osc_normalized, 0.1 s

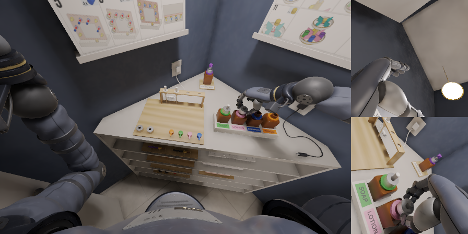R 471 -323 999, 11 -4 -99, 89 45 8, 25, tips 14 25 124, 24 66 125, 6 65 126, -10 43 56, -22 42 51. L 343 219 1435, 32 -63 70, 20 -68 -71, 96, tips 15 12 123, 21 -106 124, 4 -106 125, -13 -107 122, -28 -104 102. Camera 125 -4 1393, 62 -3 -78, -4 -100 0

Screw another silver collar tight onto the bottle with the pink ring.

[0.000, 0.001, -0.012, 0.012, 0.059, 0.000, 0.78, 0.000, 0.000, 0.000, 0.000, 0.000, 0.000, 0.000, 0.000, 0.000, 0.000, 0.000, 0.000, 0.000, 0.000, 0.000, 0.000, 0.000, 0.000, 0.000, 0.000, 0.000, -1.00, 0.000, 0.000, 0.000, 0.000, 0.000, 0.000, 0.000, 0.000, 0.000, 0.000, 0.000, 0.000, 0.000, 0.000, 0.000]
